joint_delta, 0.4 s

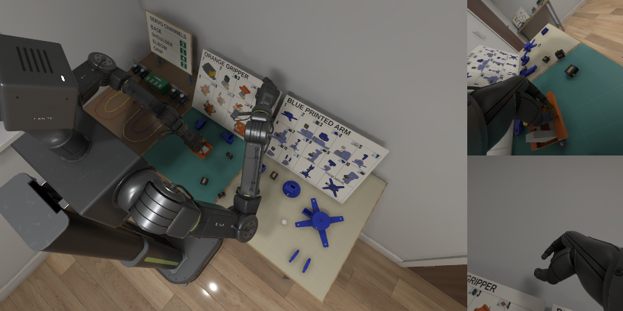R joints 19 27 -11 119 31 -38 31, 583 -146 392, 63 56 -54, 68 -7 73, 11, tips 13 23 104, 13 56 105, 6 36 62, -9 33 56, -18 34 49. L joints 65 39 -111 113 49 -29 9, 347 26 78, 0 0 -100, -16 99 0, 5, tips 12 -27 104, 13 -51 106, 5 -37 59, -8 -34 53, -18 -33 48. Torso joints 845. Base. Camera 80 -445 1049, 32 29 -90, 61 -79 -4

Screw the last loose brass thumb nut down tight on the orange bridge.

R500500500499500501499499t500500500i500499500m499500500r500501499l500500500 L500500499499501501499495t499490498i502511496m500500500r500500500l500500500
